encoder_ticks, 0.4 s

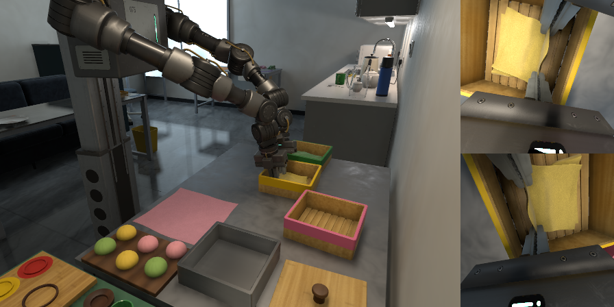R joints 63 -11 -108 28 -48 -6 52, 613 -6 39, 21 10 -97, 96 -19 19, 3. L joints 69 2 -125 40 -32 16 40, 630 83 40, 12 -29 -95, -96 19 -18, 2. Torso joints 900. Base. Camera 711 -993 548, -25 89 -38, 96 26 -1
2765,1923,820,2368,1500,1977,2644,3,2828,2070,629,2500,1681,2227,2503,2,900,0,0,2048

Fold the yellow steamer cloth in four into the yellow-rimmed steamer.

2762,1919,819,2357,1499,1983,2640,0,2825,2069,628,2497,1679,2228,2504,0,900,0,0,2048
